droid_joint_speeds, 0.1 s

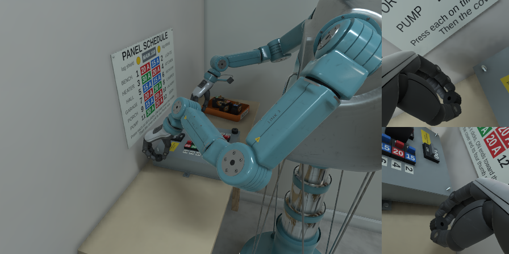R joints 40 44 -54 92 65 -50 -19, 486 -197 90, 3 -2 -100, 62 79 1, 18, tips 15 31 124, 25 63 125, 6 64 125. L joints 33 27 -48 96 8 -77 61, 512 175 88, 3 -3 -100, -97 -23 -2, 19, tips 16 -29 124, 23 -63 125, 6 -62 125. Torso joints 450. Base. Camera 137 806 631, 32 -80 -51, -94 -35 -3

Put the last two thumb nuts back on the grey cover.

[0.41, -0.58, -0.13, -0.68, 0.38, -0.22, -0.85, 0.97, 0.000, 0.000, 0.000, 0.000, 0.000, 0.000, 0.000, 0.000, 0.000, 0.09, -0.39, 0.03, -0.15, -0.39, -0.54, 0.48, 0.96, 0.000, 0.000, 0.000, 0.000, 0.000, 0.000, 0.000, 0.000, 0.000, 0.000, 0.000, 0.000, 0.00]
